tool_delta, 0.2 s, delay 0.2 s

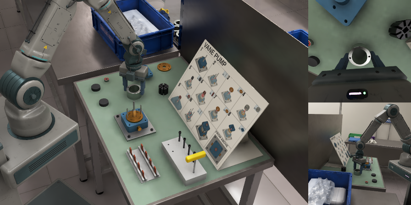R -72 1016 1272, -1 100 -1, 94 1 -34, 65. Base. Camera 1047, 1 65 76, 100 -1 0

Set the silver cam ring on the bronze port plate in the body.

R498501446500501491490 B500500500
